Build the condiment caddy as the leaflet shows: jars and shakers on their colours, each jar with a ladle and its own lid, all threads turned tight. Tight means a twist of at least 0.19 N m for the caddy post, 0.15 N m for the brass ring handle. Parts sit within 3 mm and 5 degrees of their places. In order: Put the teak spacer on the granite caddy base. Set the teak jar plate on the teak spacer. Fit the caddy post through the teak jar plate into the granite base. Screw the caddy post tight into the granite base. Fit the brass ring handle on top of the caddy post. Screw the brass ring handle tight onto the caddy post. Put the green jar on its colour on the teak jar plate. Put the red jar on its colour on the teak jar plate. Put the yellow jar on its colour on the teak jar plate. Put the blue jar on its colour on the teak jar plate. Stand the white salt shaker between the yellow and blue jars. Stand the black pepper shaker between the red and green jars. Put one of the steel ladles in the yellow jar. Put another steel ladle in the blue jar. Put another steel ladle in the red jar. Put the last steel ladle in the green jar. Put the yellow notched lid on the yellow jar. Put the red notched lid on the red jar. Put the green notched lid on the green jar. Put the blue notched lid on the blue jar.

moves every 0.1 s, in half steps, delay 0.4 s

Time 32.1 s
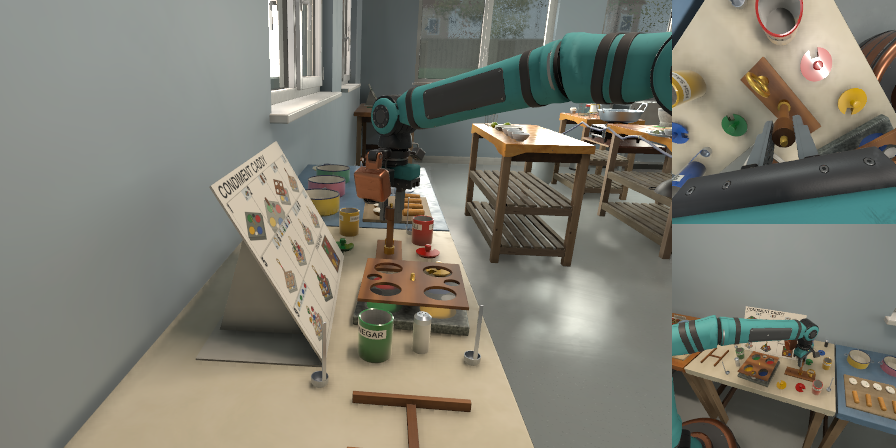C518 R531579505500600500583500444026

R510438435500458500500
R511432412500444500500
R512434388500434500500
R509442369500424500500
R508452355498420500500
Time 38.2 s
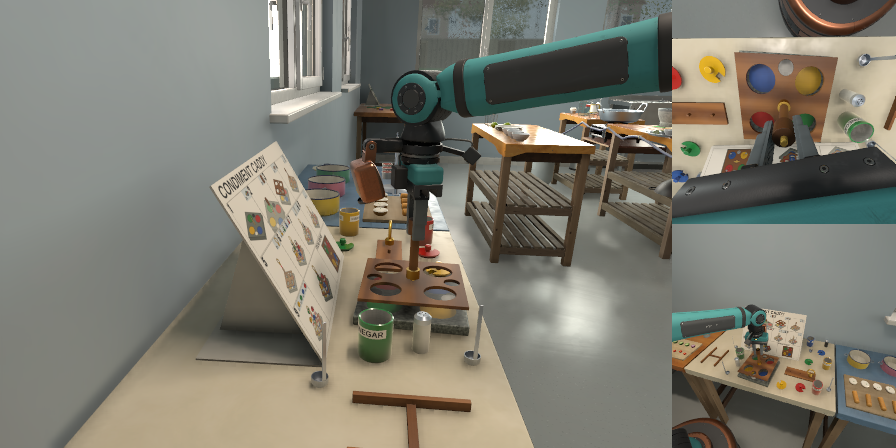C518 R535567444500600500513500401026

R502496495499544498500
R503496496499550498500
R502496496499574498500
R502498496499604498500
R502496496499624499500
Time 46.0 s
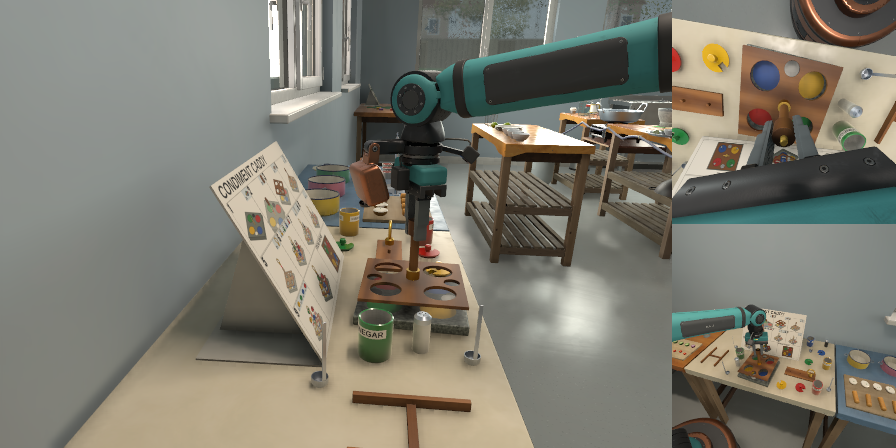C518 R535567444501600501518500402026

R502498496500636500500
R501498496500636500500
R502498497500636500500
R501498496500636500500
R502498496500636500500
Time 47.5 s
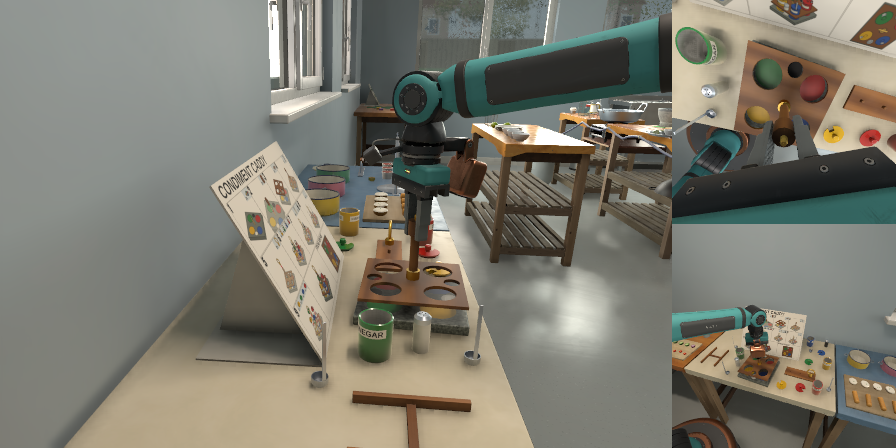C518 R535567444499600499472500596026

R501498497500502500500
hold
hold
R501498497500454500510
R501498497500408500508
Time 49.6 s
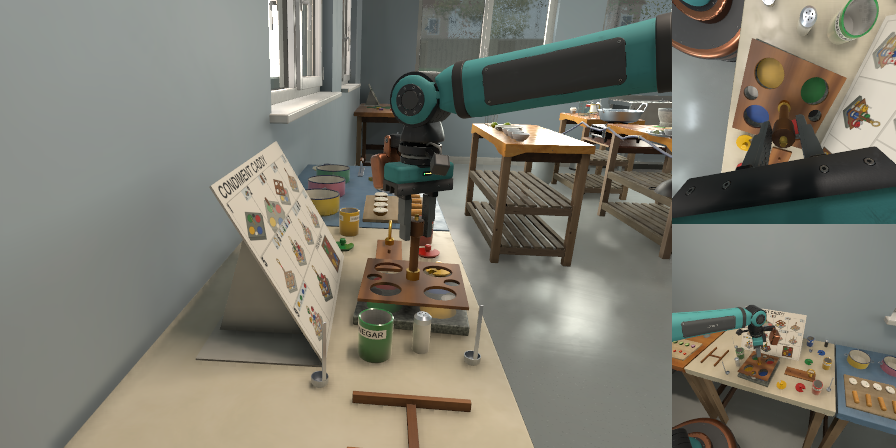C518 R535567444501600499414501449034

R502498498500364500500
R502498498500364500500
R502498498500366500500
R500498500500366500500
R500498500500364500500
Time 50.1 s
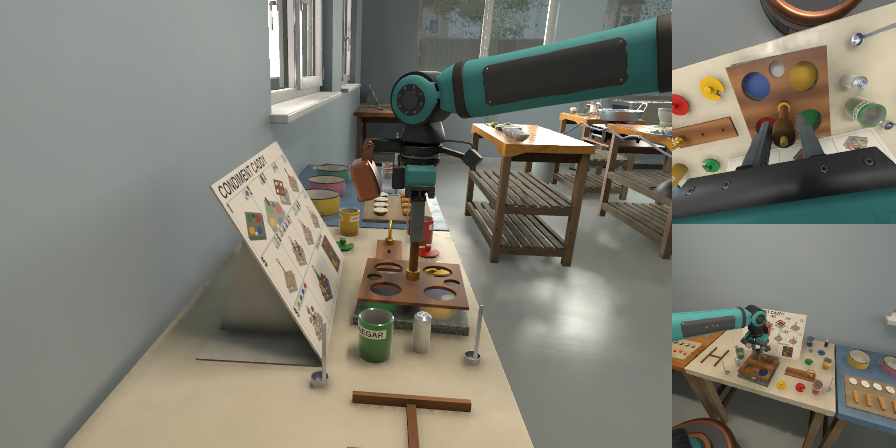C518 R535567444501600500498500400034

R500498500500364500500
R502498499500364500500
R502498499500364500500
R502498498500364500500
R502498498500378500466
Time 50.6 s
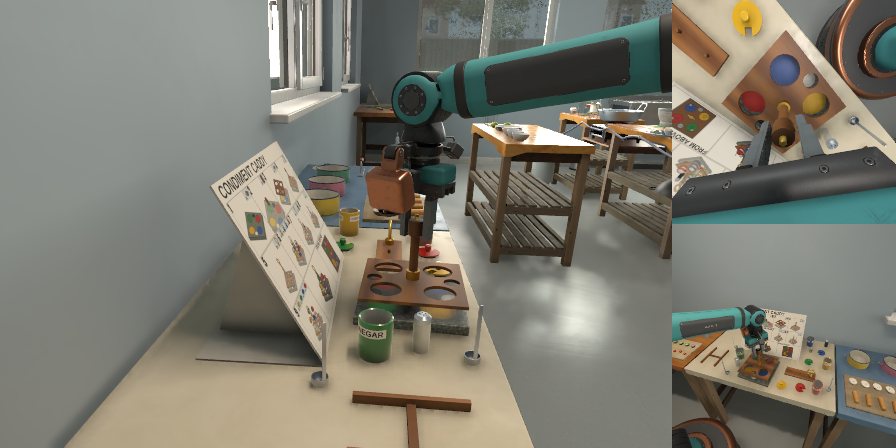C518 R535567444500600501584500445034

R502498499500454500500
R501498498500542500500
R501498498500608500500
R503498499500632500500
R502498499500636500500
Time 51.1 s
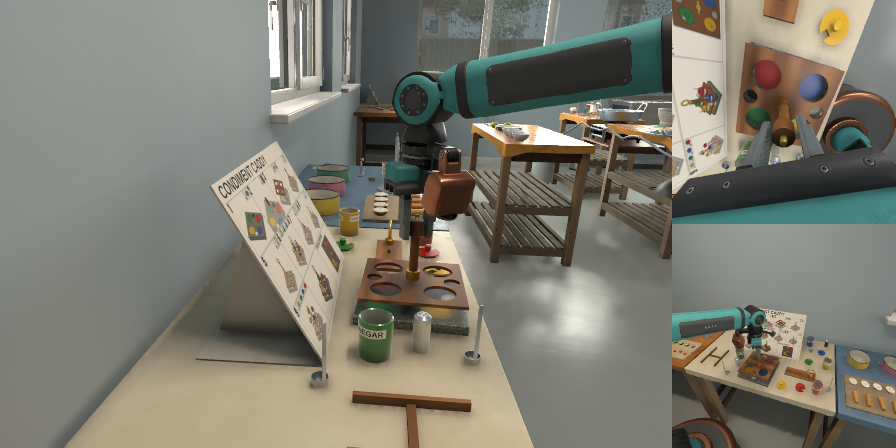C518 R535567444499600501594500533034

R502498498500636500500
R502498500500636500500
R504498499500636500500
R503498498500636500500
R503498497500636500500
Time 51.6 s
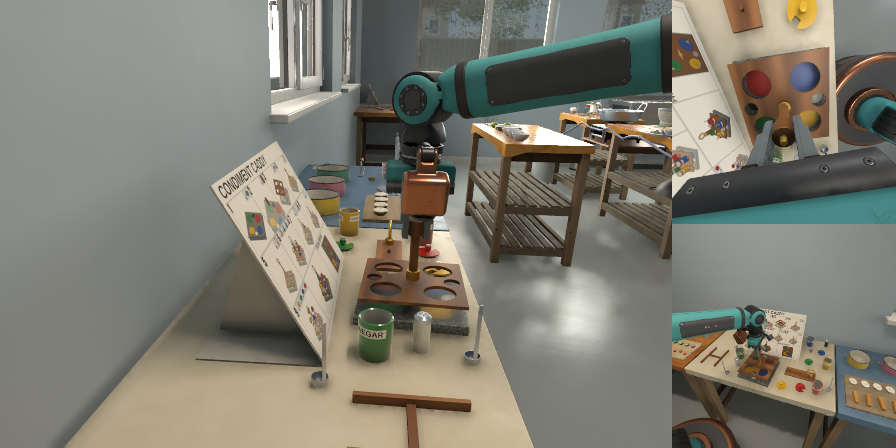C518 R535567444500600501599500483026

R504498498500636500500
R503498497500636500500
R502498498500636500500
R504498498500636500500
R503498497500636500500
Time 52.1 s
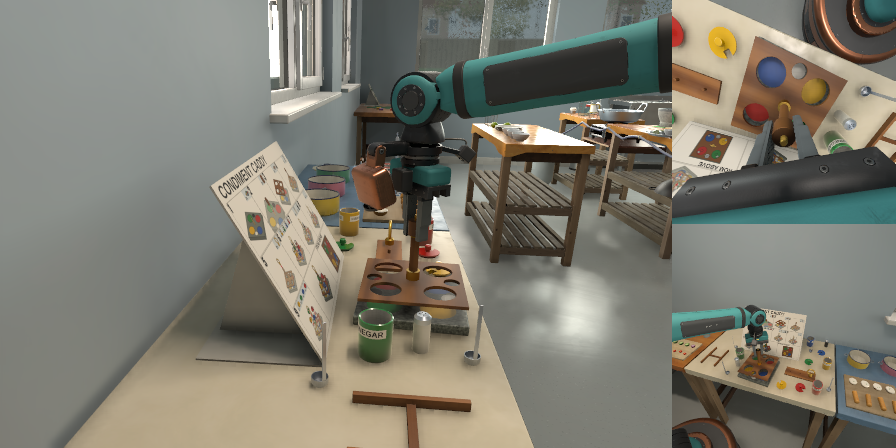C518 R535567444501600501537500407026

R503498497500636500500
R503498498500636500500
R503498497500636500500
R502498497500636500500
R501498496500636500500
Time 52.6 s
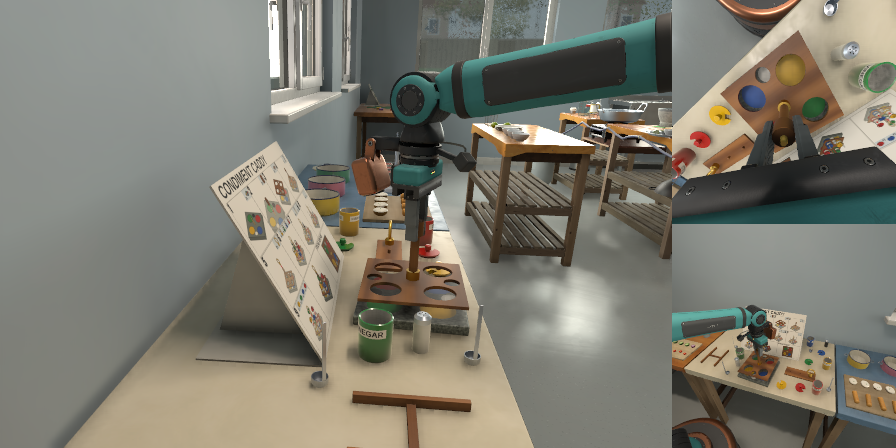C518 R535567444501600500441500419026

R502498496500636500500
R502498496500636500500
R501498498500636500500
R501498497500636500500
R500498497500636500500
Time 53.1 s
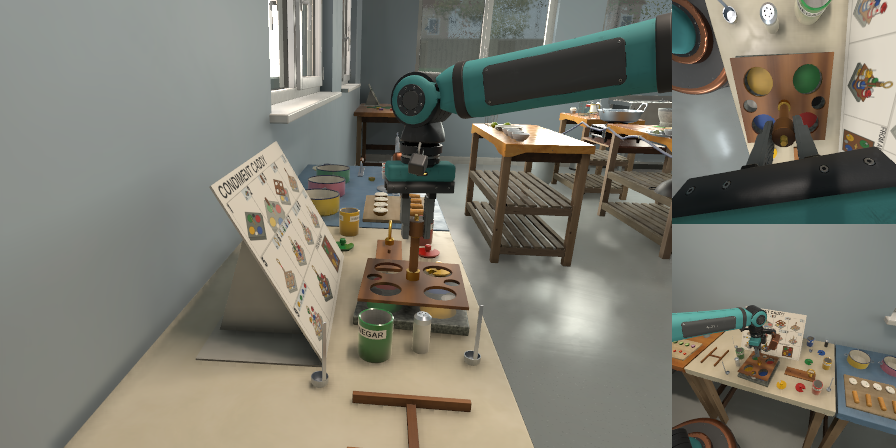C518 R535567444500600499400500507026

R501498498500632500500
R501498498500606500500
R501498498500578500500
R500498498500554500500
R500498498500546500500
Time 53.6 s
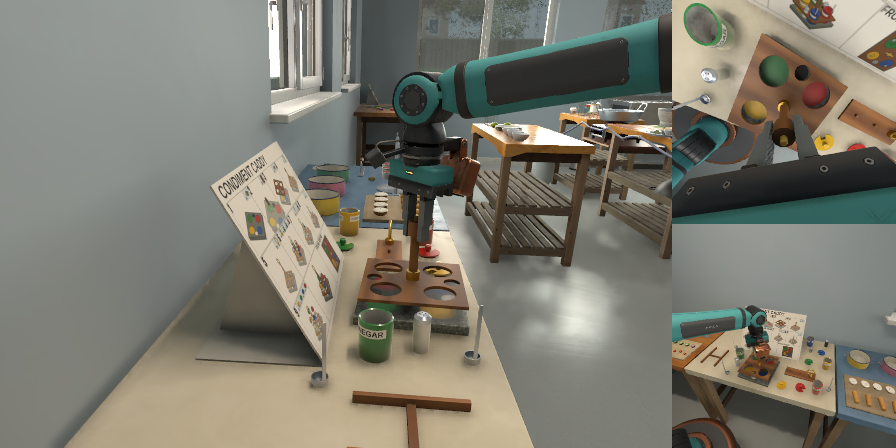C518 R535567444499600499454500589026

R502498498500544500500
R502498498500542500500
R502498498500530500500
hold
hold
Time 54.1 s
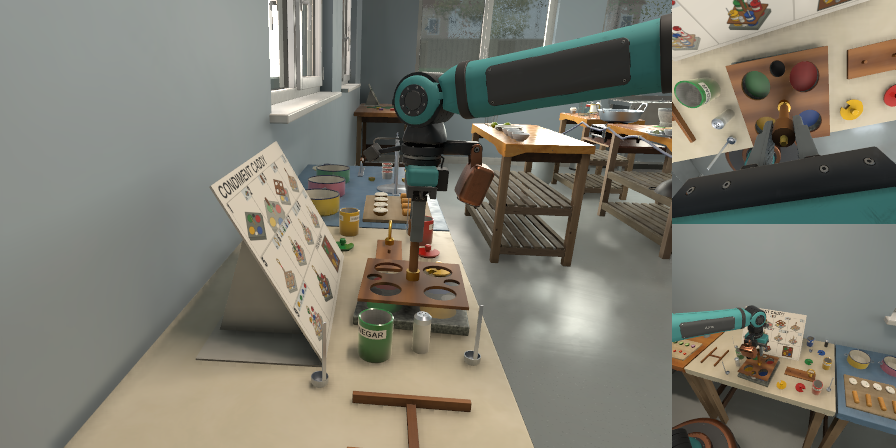C518 R535567444499600500513500599026

hold
R501498497500456500510
R501498497500410500508
R501498498500374500500
R502498500500366500500
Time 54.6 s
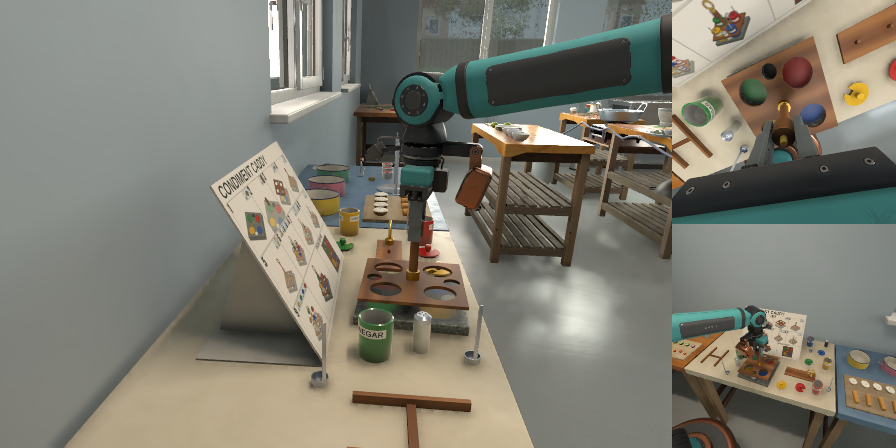C518 R535567444499600500532500595026

R502496500502364500500
R502496499502364501500
R501496498502364501500
R503498497500364500500
R502498499500364500500
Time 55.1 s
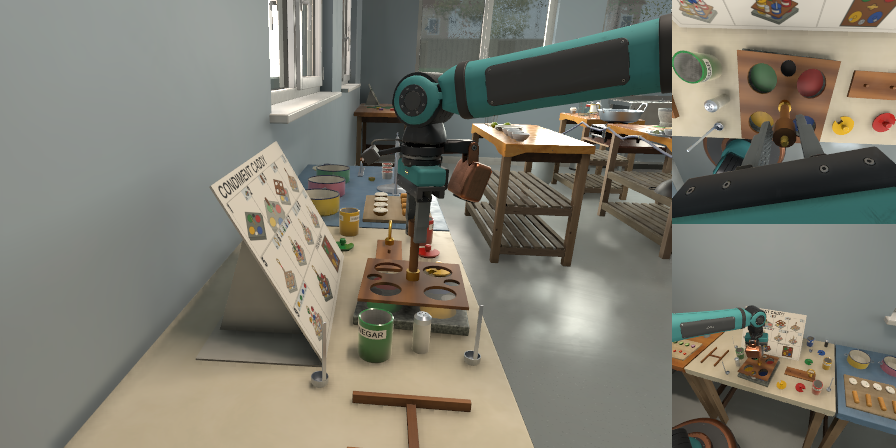C518 R535567444499600499472501596034

R502498499500364500500
R502498499500364500500
R502498498500364500500
R502498498500364502500
R503496499499364502500
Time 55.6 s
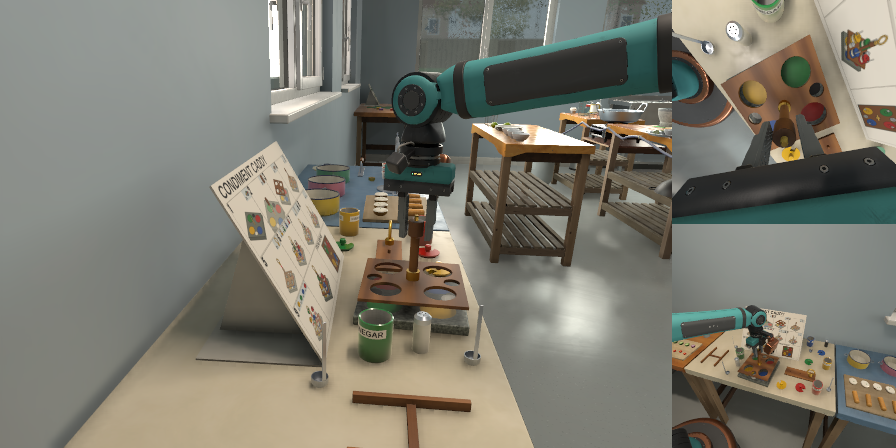C518 R535567444500600499404500527034

R503496499499364502500
R501498499500364500500
R502498499500364500500
R502498499500364500500
R502498500500364500500
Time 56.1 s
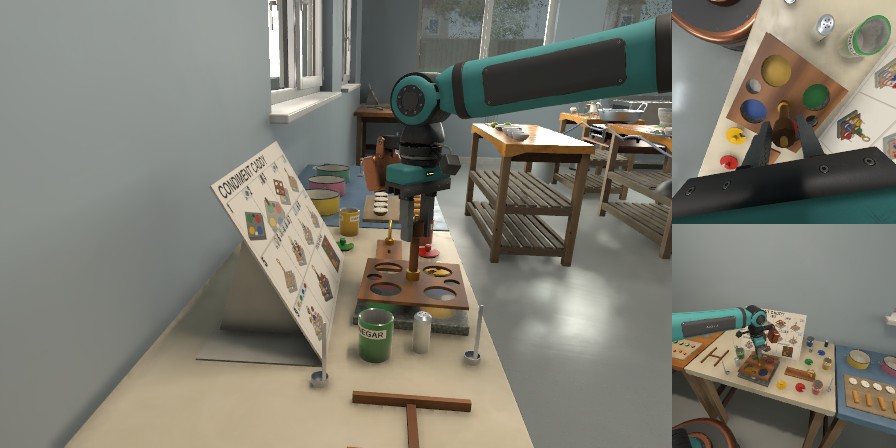C518 R535567444501600499426500433034

R502498498500364500500
R502498498500364500500
R501498498500364500500
R501498498500364500500
R500498500500364500500
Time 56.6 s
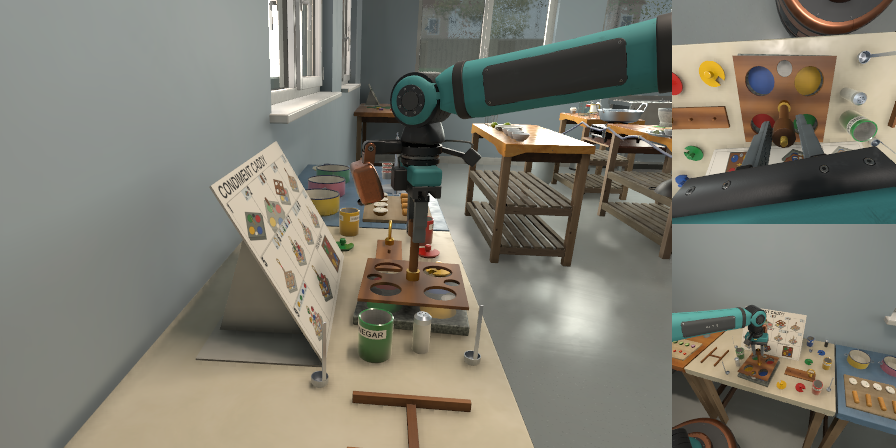C518 R535567444501600500518500402034

R502498499500364500500
R502498499500364500500
R502498498500364500500
R502498498500380498466
R500498498500454498500
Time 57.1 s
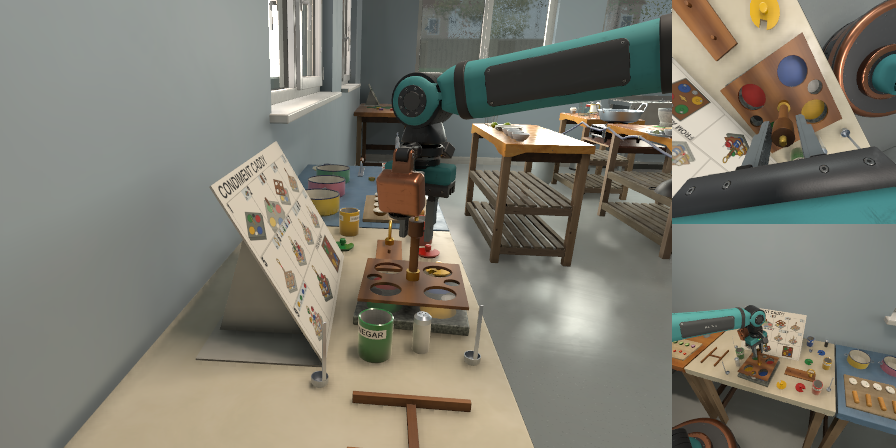C518 R535567444500600501593500464034

R503498499498542499500
R503498499500608500500
R503498499500632500500
R502498499500638500500
R502498500500632500500
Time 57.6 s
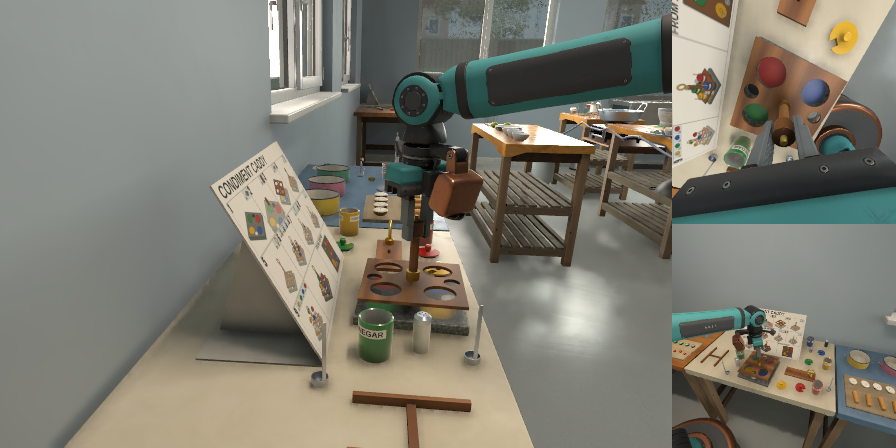C518 R535567444499600501587500549026

R502498500500608500500
R504498499500578500500
R503498498500556500500
R504498499500548500500
R504498499500546500500
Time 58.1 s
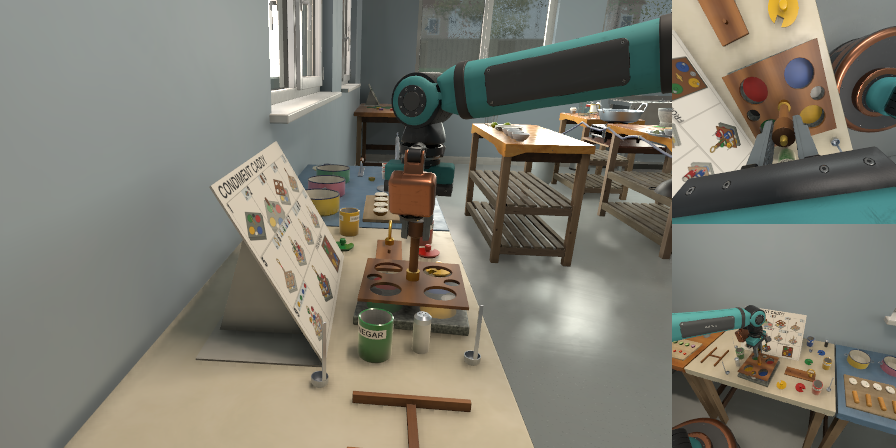C518 R535567444500600501593500464026

R504498499500550500500
R504498498500576500500
R504498498500604500500
R504498498500626500500
R503498499500634500500
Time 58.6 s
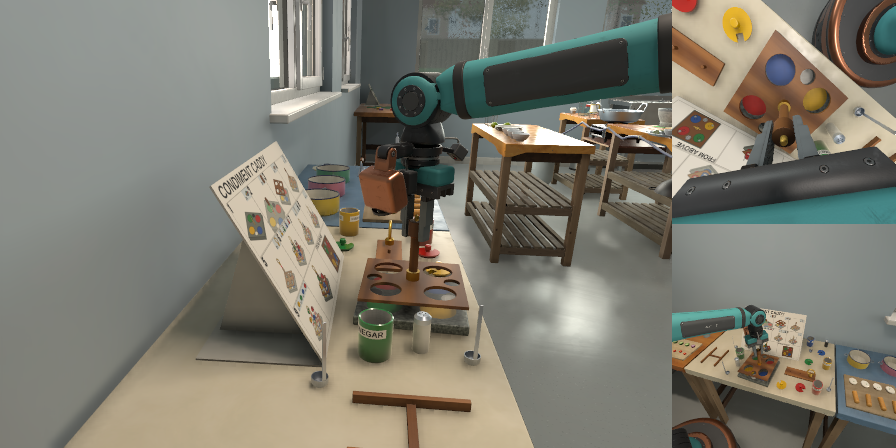C518 R535567444501600501566500425026

R504498499500638500500
R504498498500638500500
R503498497500638500500
R503498497500636500500
R503498498500636500500
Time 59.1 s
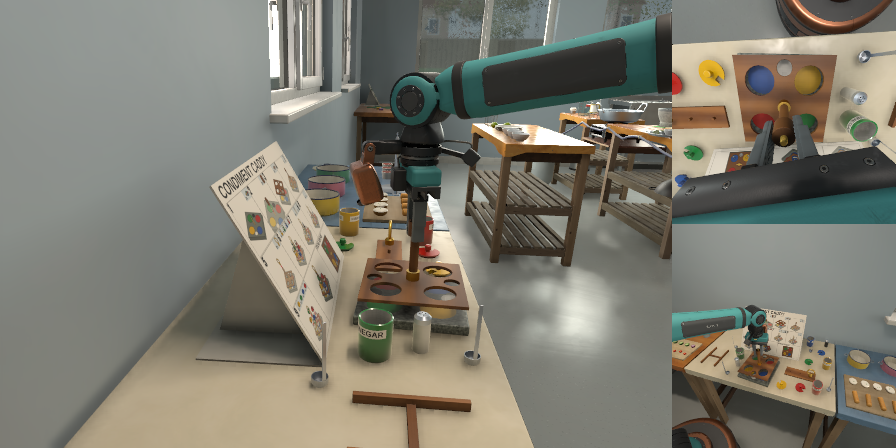C518 R535567444501600500498500400026

R503498497500636500500
R502498497500638500500
R503498497500638500500
R503498496500638500500
R502498498500636500500
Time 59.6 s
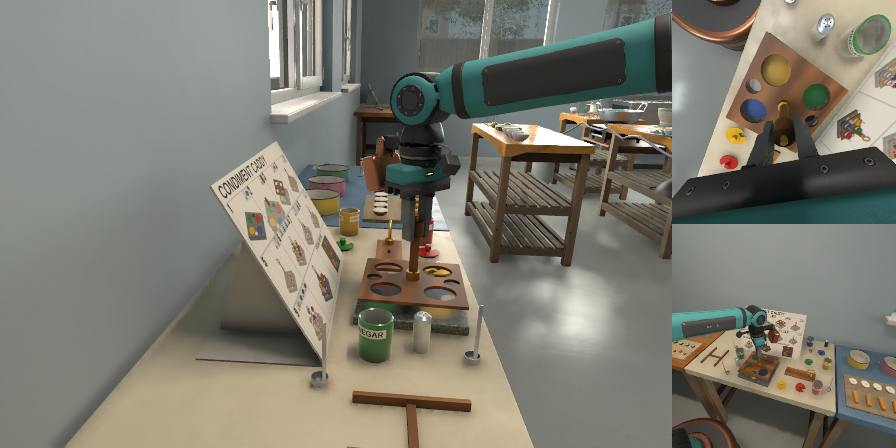C518 R535567444501600499414500449026

R501498498500636500500
R501498497500638500500
R500498497500638500500
R501498498500636500500
R501498498500636500500
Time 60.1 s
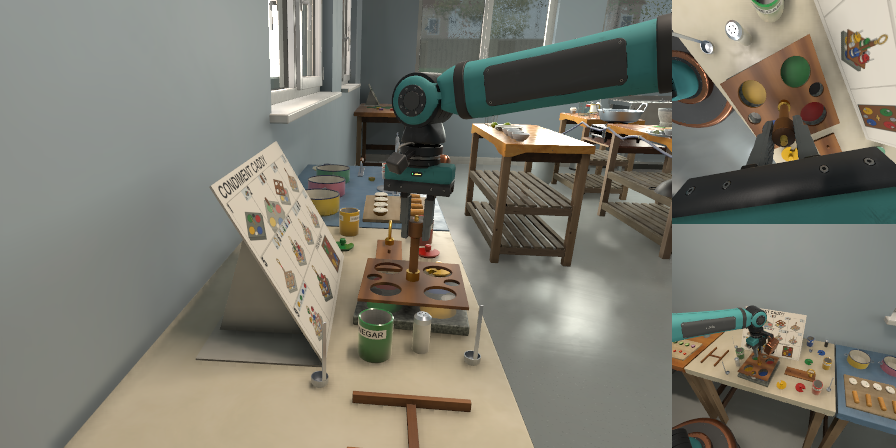C518 R535567444500600499411500546026

R501498498500628500500
R500498498500592500500
hold
hold
hold
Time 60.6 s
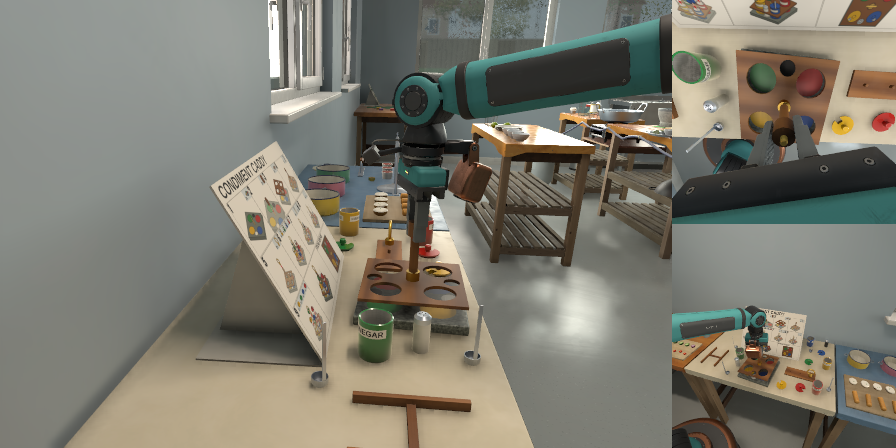C518 R535568444499600500482500598026

hold
R501498497500456500510
R501498497500414500508
R501498498500380500500
R502498500500372500500
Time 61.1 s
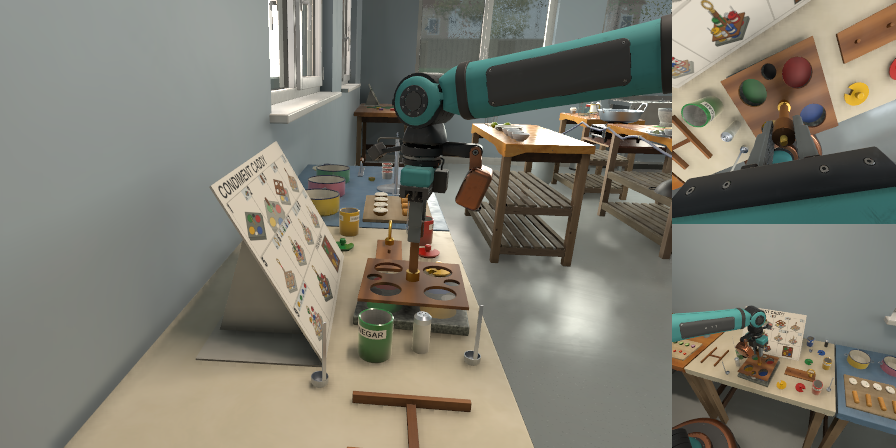C518 R535568444499600500532500595026

R502498498500370500500
R502498499502370500500
R503496499502370501500
R503496500502370501500
R501496499500370500500
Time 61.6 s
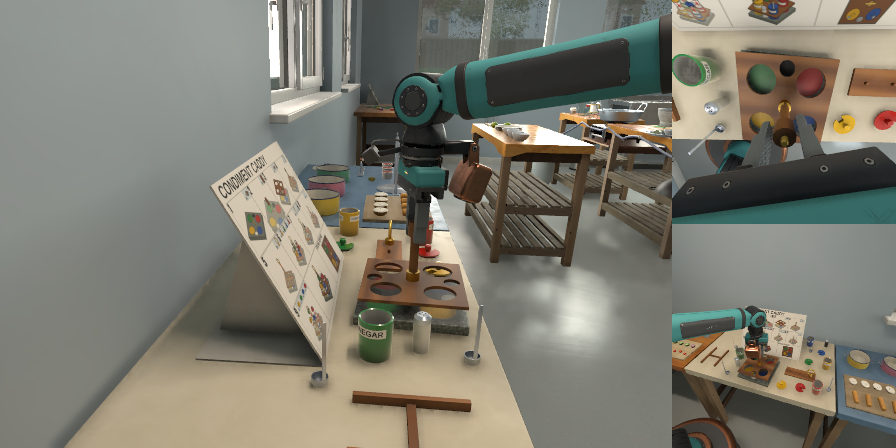C518 R535568444499600499475500597034

R502498499500370500500
R501498497500370500500
R504498497500370500500
R502498498500372500500
R502498499500372500500
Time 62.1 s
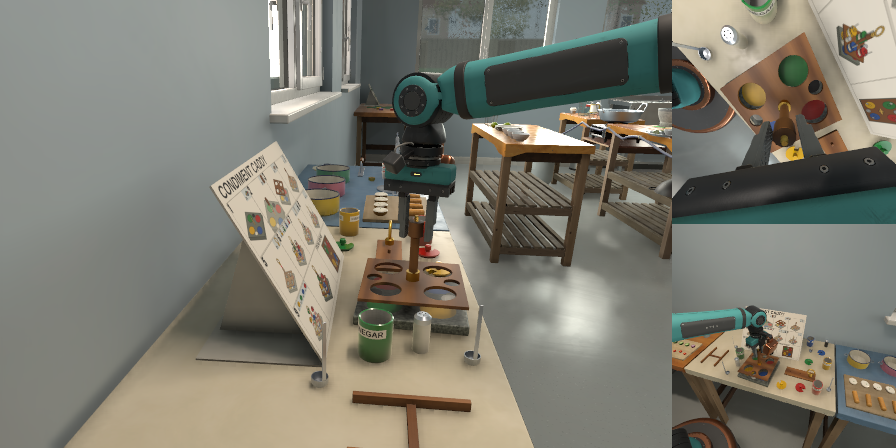C518 R535567444500600499410500543034

R503498499499372502500
R503498500499370502500
R501496499499370501500
R502496499500370500500
R502498499500370500500
